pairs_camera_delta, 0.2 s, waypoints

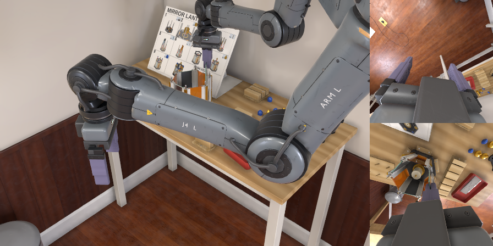R 83 -217 1487, 3 81 58, 97 12 -22, 2. L -167 84 872, 3 81 58, 5 -58 81, 94. Base. Camera 917, -3 -81 -58

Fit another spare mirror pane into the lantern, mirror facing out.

R: position x=+2 y=+30 z=+22 rotation rx=+0.2 ry=-0.1 rz=+0.1 grip=-2 | L: position x=+0 y=+0 z=+0 | base forward=+0 left=+0 turn_left=+0.0
